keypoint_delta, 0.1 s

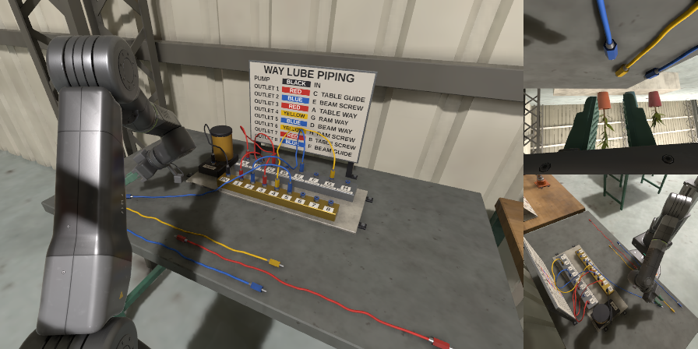R -424 481 740, -83 56 4, -5 0 -100, 24. Base. Camera 1356, 0 53 85, 100 0 0

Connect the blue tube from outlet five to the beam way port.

R488537500499499492501499500 B500500500
